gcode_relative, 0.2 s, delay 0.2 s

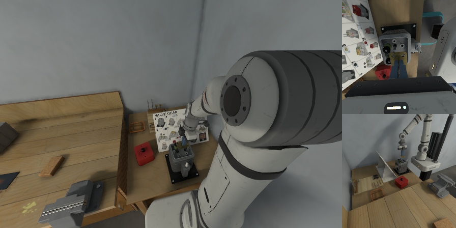R 370 -20 253, 1 15 -99, -100 -4 -1, 2. Base. Camera 7 132 785, 75 -16 -64, -21 -98 0

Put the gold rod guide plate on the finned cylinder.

G91 G1 X-0.2 Y0.3 Z-10.5 A0.0 B0.0 C0.0 S0.0
